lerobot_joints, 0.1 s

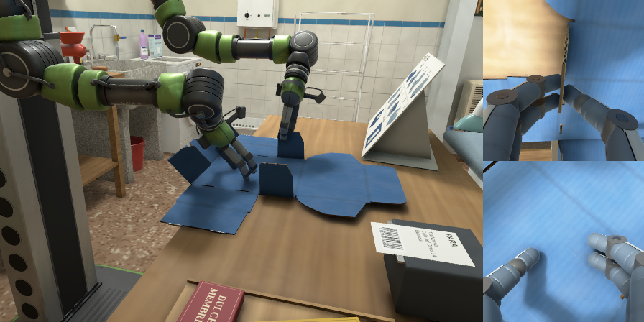R joints -9 4 87 46 -92 40, 525 -33 883, 43 34 -84, 72 -68 9, 50, tips 0 -34 145, 12 32 147, -12 33 147. L joints -1 27 65 45 -96 95, 605 120 925, -10 -8 -99, -2 -100 9, 0, tips 0 6 145, 12 -8 146, -12 -8 147. Torso joints 740. Base. Camera 715 -779 1206, -23 90 -37, 97 25 3
{"right_j1.pos": -8.8, "right_j2.pos": 3.9, "right_j3.pos": 86.7, "right_j4.pos": 45.8, "right_j5.pos": -92.1, "right_j6.pos": 39.8, "right_grip.pos": 40, "right_thumb_x.pos": 0.0, "right_thumb_y.pos": -34.3, "right_thumb_z.pos": 145.4, "right_index_x.pos": 11.5, "right_index_y.pos": 32.4, "right_index_z.pos": 146.6, "right_middle_x.pos": -11.5, "right_middle_y.pos": 33.0, "right_middle_z.pos": 146.6, "left_j1.pos": -1.2, "left_j2.pos": 27.3, "left_j3.pos": 64.7, "left_j4.pos": 45.3, "left_j5.pos": -95.9, "left_j6.pos": 95.0, "left_grip.pos": 0, "left_thumb_x.pos": 0.0, "left_thumb_y.pos": 5.6, "left_thumb_z.pos": 144.9, "left_index_x.pos": 11.5, "left_index_y.pos": -8.4, "left_index_z.pos": 146.1, "left_middle_x.pos": -11.5, "left_middle_y.pos": -8.3, "left_middle_z.pos": 146.7, "t1.pos": 740.1, "forward.pos": 0.0, "left.pos": 0.0, "turn_left.pos": 0.0}

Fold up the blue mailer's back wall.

{"right_j1.pos": -9.3, "right_j2.pos": 3.8, "right_j3.pos": 85.3, "right_j4.pos": 44.6, "right_j5.pos": -90.6, "right_j6.pos": 39.2, "right_grip.pos": 43, "right_thumb_x.pos": 0.0, "right_thumb_y.pos": -36.3, "right_thumb_z.pos": 146.4, "right_index_x.pos": 11.5, "right_index_y.pos": 33.2, "right_index_z.pos": 146.1, "right_middle_x.pos": -11.5, "right_middle_y.pos": 37.0, "right_middle_z.pos": 147.6, "left_j1.pos": -1.3, "left_j2.pos": 25.5, "left_j3.pos": 68.3, "left_j4.pos": 45.4, "left_j5.pos": -98.3, "left_j6.pos": 96.6, "left_grip.pos": 0, "left_thumb_x.pos": 0.0, "left_thumb_y.pos": -17.2, "left_thumb_z.pos": 131.1, "left_index_x.pos": 11.5, "left_index_y.pos": 10.2, "left_index_z.pos": 137.2, "left_middle_x.pos": -11.5, "left_middle_y.pos": 11.2, "left_middle_z.pos": 136.9, "t1.pos": 739.4, "forward.pos": 0.1, "left.pos": -0.1, "turn_left.pos": 0.0}
